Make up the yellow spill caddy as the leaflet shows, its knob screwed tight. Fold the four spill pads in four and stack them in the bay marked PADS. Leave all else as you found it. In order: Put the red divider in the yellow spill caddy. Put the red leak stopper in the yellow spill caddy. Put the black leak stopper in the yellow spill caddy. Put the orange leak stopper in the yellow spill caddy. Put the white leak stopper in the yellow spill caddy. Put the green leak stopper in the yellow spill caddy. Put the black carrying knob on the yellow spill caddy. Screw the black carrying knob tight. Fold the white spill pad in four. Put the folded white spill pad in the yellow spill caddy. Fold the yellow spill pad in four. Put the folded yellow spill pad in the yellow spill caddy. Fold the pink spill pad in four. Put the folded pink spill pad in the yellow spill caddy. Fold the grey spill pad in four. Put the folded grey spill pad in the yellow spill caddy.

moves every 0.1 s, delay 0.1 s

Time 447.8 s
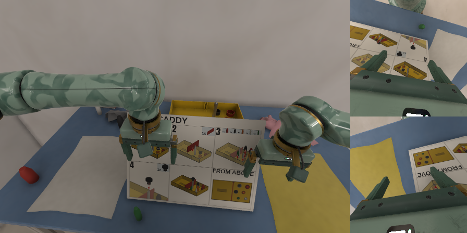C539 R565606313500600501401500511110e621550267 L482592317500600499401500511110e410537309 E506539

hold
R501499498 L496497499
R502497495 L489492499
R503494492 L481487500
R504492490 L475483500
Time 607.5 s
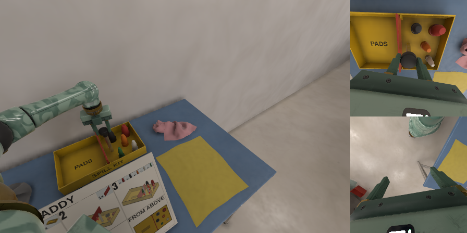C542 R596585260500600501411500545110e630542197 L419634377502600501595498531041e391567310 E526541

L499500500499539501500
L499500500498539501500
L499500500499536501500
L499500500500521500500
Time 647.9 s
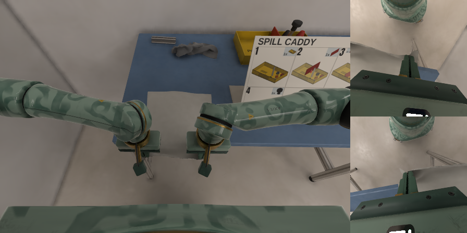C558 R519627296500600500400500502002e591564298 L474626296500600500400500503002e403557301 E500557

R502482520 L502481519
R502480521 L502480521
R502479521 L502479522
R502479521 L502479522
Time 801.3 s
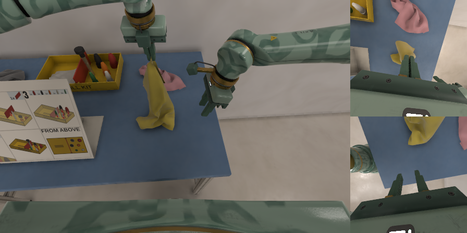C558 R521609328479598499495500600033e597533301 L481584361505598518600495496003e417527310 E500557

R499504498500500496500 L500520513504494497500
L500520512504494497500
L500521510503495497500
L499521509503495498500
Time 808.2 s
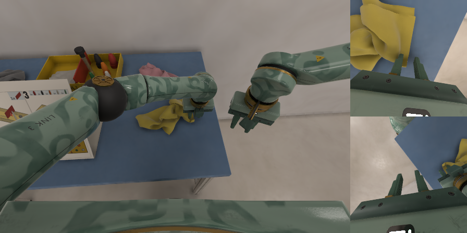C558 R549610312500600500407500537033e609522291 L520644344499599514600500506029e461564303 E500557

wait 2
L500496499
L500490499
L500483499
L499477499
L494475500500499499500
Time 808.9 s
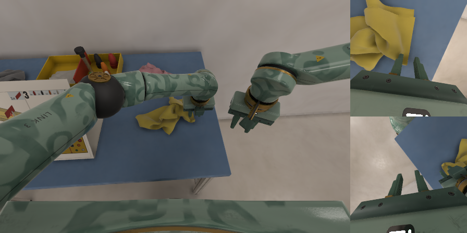C558 R548610312500600500407500537033e609522291 L520641344499599514600500506029e459562305 E500557

L488476502500497499500
L480479505501496499500
L474484507502495498500e472485510
L470487508501494498500
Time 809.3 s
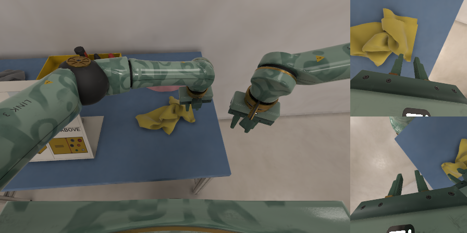C558 R548610312500600500407500537033e609522291 L515630345500599515600499509029e450556309 E500557

R500499499 L468488509501493498500
L468488509501493498500
L468488509502493498500
L470489509502493499500
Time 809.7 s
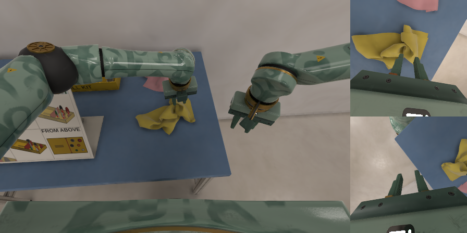C558 R549610312500600500407500537033e609522291 L501624349502598518598495519029e436551311 E500557

L472490508501494499500
L476491507501495499500
L482493505501496499500
L489495503
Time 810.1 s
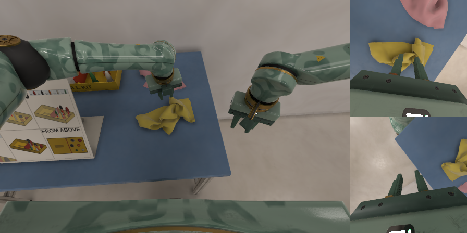C558 R549610312500600500407500537033e609522291 L489620353502598520596492528029e425548311 E500557

L495498501
L499499500500500500500
hold
hold
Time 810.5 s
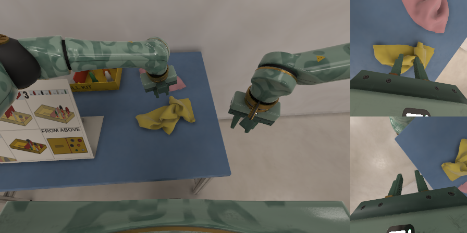C558 R549610312500600500407500537033e609522291 L486619353502598521595491530029e422547311 E500557

R495502506500501499495 L494498498499502500500
R490504514501502499500 L487497496499503501500
R485505522502503499500 L480495495499505502500
R482507527503505498500 L476494493498507502500
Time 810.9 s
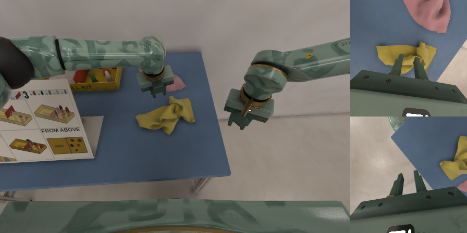C558 R546611316501600501408501539028e606522293 L483618352502598520596493527029e419547310 E500557

R479508532504506498500 L472493492497508502500
R477509535504506498500 L469492492497509503500
R476509536504506498500 L470492492498509503500
R476509537504506498500 L473493492498508503500
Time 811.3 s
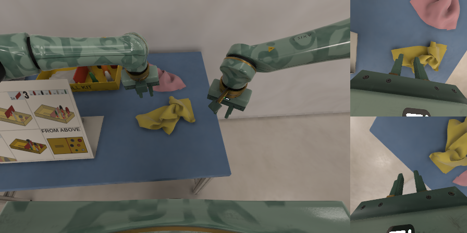C558 R537615331505600505412502547028e594525302 L470615349501599516599497514029e409544307 E500557

R477510537504506497500 L478495494498506502500
R477510536505506497500 L484496496498504502500
R477513534505506498500 L492498497
R478518531505506498500
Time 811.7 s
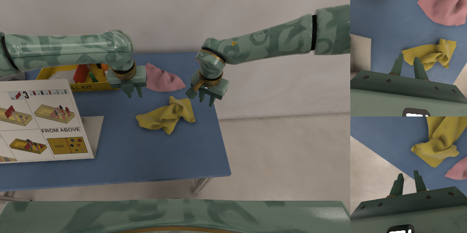C558 R527620347510599510417503556028e579530309 L462613347499599514600500506029e401543304 E500557

R479525527505505498500
R480529524505505498500
R482528521504505499500
R483526519504505499500
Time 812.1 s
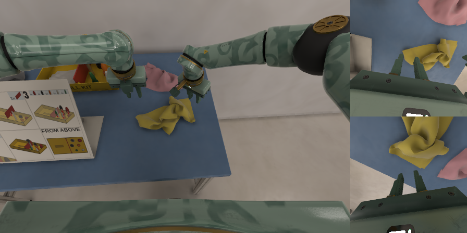C558 R517631358514598514422502562028e562541312 L462613347499599514600500506029e401542304 E500557

R487521515504504499500
R491515510503502499500
R495508506502501499500
hold
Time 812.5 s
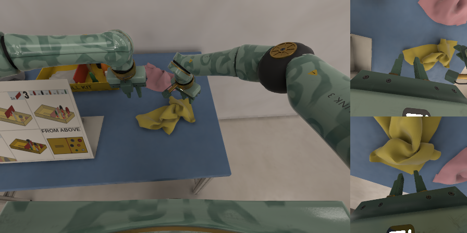C558 R512639364516597517425501566028e550551310 L462613347499599514600500506029e401542304 E500557

hold
hold
hold
R501505500
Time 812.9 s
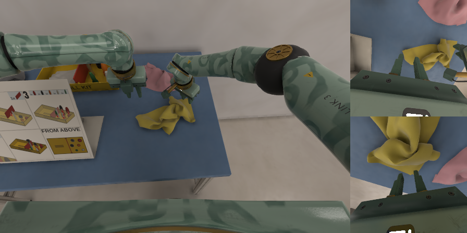C558 R512639364517597517425501566028e548552310 L462613347499599514600500506029e401543304 E500557

R502511500501500501500
R502514500
R502512500501501500500
R501507500
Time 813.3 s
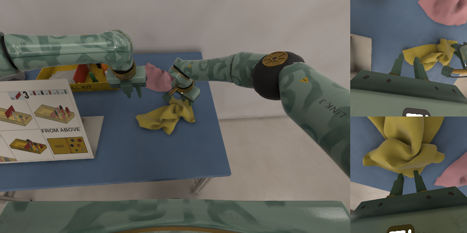C558 R513644364516597518425500567028e548555309 L462613347499599514600500506029e401543304 E500557

R500502500
hold
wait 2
R500500500
R501501500
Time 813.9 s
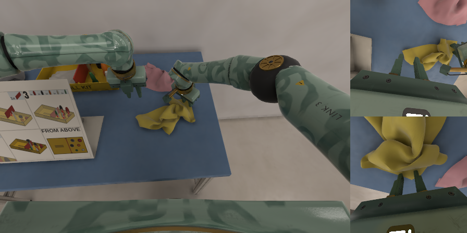C558 R513645365516597518426500567028e547556308 L462613347499599514600500506029e401543304 E500557

R501502500
R501502500
R500502500
hold
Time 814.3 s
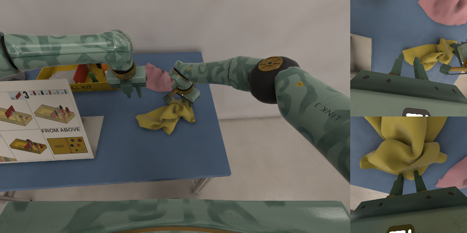C558 R513646365516597519426500567028e547557308 L462613347499599514600500506029e401543304 E500557

hold
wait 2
R500502500500500500490
R500502500500500500490
R500501499500500500490
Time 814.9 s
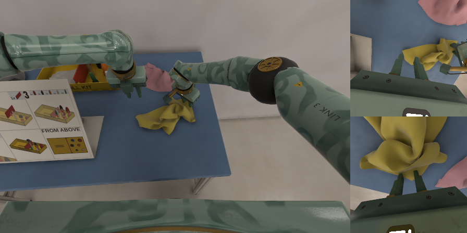C558 R513646365516597518426500567028e547557308 L462613347499599514600500506029e401543304 E500557

R501502499500500500491
R501502500500500500491 L500499500
R500501499500500500493
hold
